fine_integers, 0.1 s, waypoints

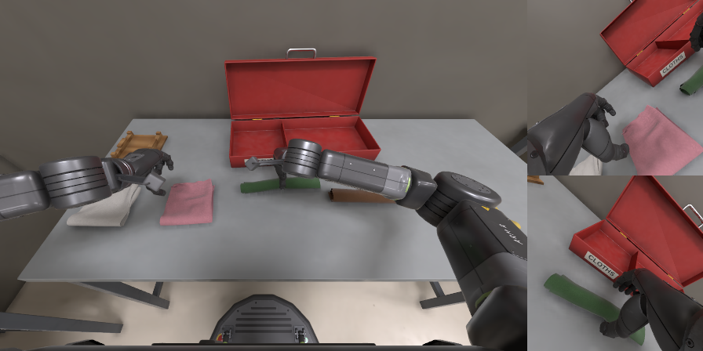R 481 -50 922, 7 1 -100, 99 10 7, 69, tips 15 5 124, 21 89 125, 4 89 125, -13 89 122, -27 89 109. L 409 260 991, 21 -2 -98, -98 6 -21, 40, tips 15 -9 124, 15 -84 125, 6 -44 74, -10 -40 66, -21 -39 59. Base. Head 0 49. Camera 83 2 1398, 64 0 -77, 0 -100 0
48126,-5024,92224,20810,22913,776,6923,1480,484,12441,2107,8904,12540,379,8911,12507,-1276,8940,12167,-2686,8930,10912,40939,25970,99093,-20438,21841,-2329,3957,1504,-921,12411,1506,-8358,12493,634,-4397,7431,-986,-4026,6593,-2137,-3890,5935,0,0,0,2,8490

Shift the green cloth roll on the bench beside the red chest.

48142,-5032,90270,20810,22912,776,6773,1480,584,12441,2137,8888,12540,357,8912,12540,-1276,8840,12167,-2742,9047,10863,40975,25954,99072,-20432,21832,-2342,3985,1519,-897,12409,1509,-8378,12494,633,-4334,7380,-996,-4028,6525,-2096,-3888,5904,63,-65,1,4,8486
